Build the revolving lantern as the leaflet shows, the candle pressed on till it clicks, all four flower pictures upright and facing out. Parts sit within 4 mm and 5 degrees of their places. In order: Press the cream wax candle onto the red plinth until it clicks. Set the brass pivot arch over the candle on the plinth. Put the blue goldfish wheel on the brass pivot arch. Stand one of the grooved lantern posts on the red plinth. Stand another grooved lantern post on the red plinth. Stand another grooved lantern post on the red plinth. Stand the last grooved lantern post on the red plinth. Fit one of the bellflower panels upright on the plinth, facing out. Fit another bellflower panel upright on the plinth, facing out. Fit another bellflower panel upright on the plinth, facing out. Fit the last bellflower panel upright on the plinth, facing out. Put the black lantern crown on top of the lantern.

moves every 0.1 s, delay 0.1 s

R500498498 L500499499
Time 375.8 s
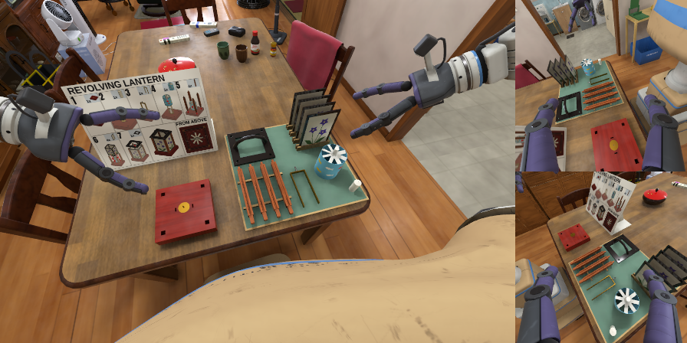C558 R554571333426565517531511594126t500426646i500574647e635541276 L449567303582554516506519402126t500575646i500426647e369543244 E483558

R500496498 L500497499
R500491499e499494502 L499491498e502497502
R499485499e498489503 L499484498e504492503
R499478498e498483503 L500479498e504486503
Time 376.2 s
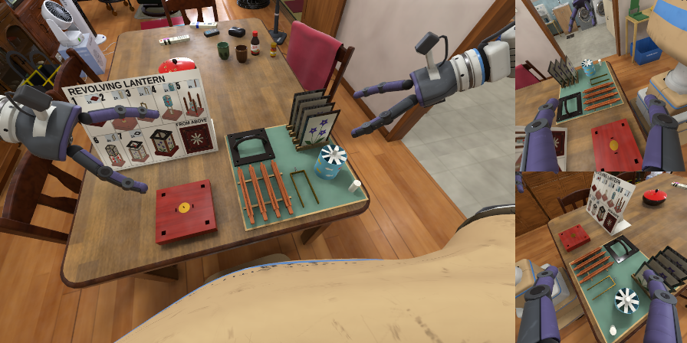C558 R554570333426565517531512594126t500426646i500574647e634542277 L449567303582554516506519402126t500575646i500426647e370545244 E483558

R500473498e499479503 L500474499e504482504
R500474498e499479503 L500474499e504483505
R500478498e499480503 L499478499e503484503
R499479498e499481502 L500480498e502483502
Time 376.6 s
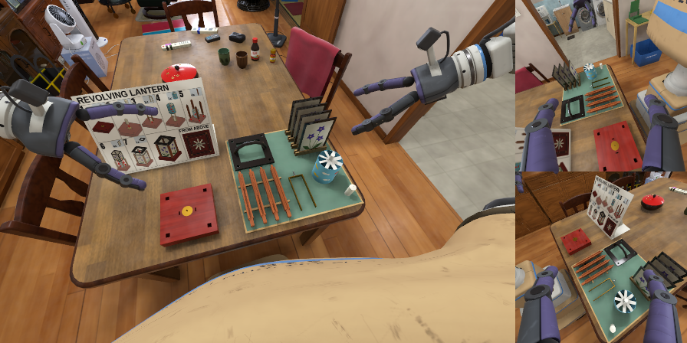C558 R554569333426565517531512594126t500426646i500574647e633542278 L449565304582554516506519402126t500575646i500426647e371546246 E483558

R499480498e499482502 L500481498e502484502
R500481498e499482501 L500481498e502484502
R500481499e499482501 L499480498e502484502
R500481499e499482502 L499481498e502484502
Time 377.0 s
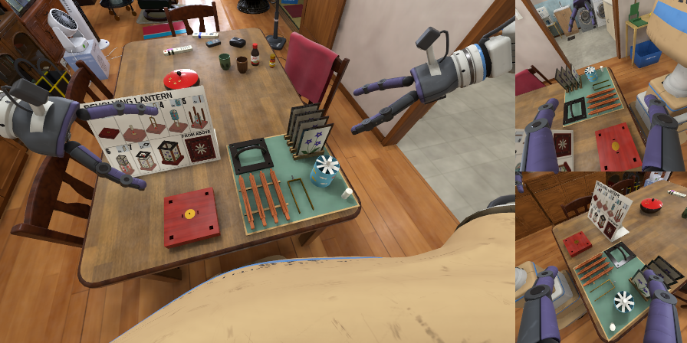C558 R554569333426565517531512594126t500426646i500574647e633543279 L449565304582554516506519402126t500575646i500426647e371547247 E483558

R500480498e499482502 L499481499e502484502
R499482498e499483501 L500483499e502485502
R499483498e499484501 L500483498e502485502
R500480498e499483502 L500480498e503484502
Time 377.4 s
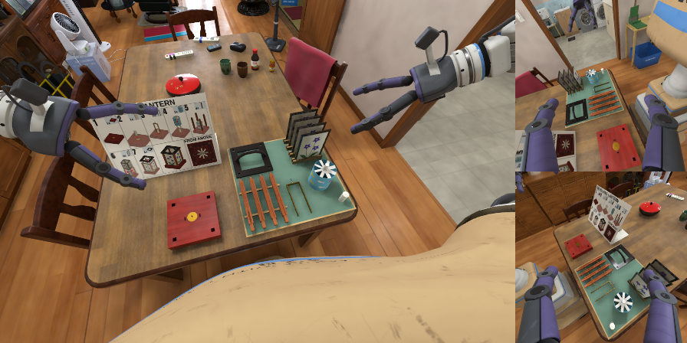C558 R554569334426565517531512594126t500426646i500574647e632545280 L449565304582554516506519402126t500575646i500426647e372548247 E483558

R500481498e498484502 L499481499e503484502
R500485498e498486502 L499485499e503486501
R500492498e498493502
hold
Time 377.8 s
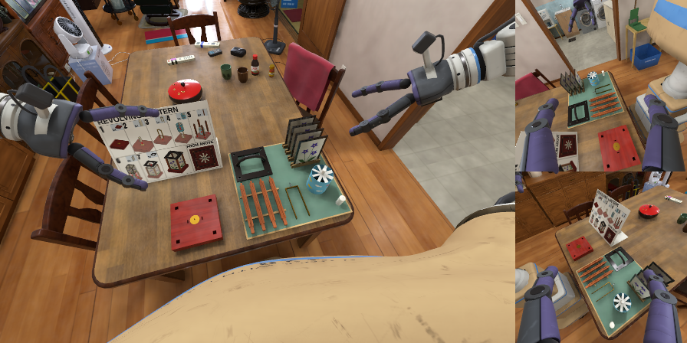C558 R554571334426565517531512594126t500426646i500574647e631548281 L448567304582554516506519402126t500575646i500426647e372550248 E483558

L500499498
hold
hold
hold
B498499507
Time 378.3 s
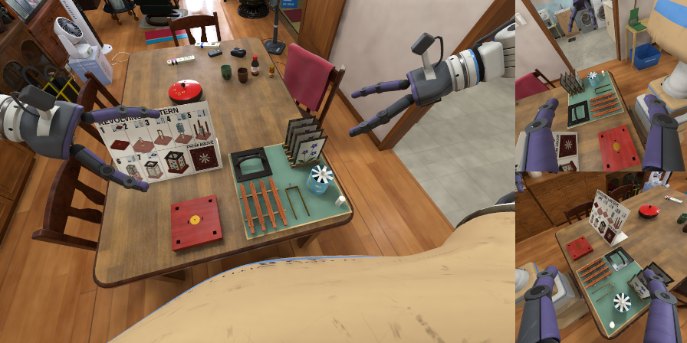C558 R554571334426565517531512594126t500426646i500574647e631548281 L449567304582554515506519402126t500575646i500426647e372550248 E483558

B493498522
B488497538
B483495552
B480493561
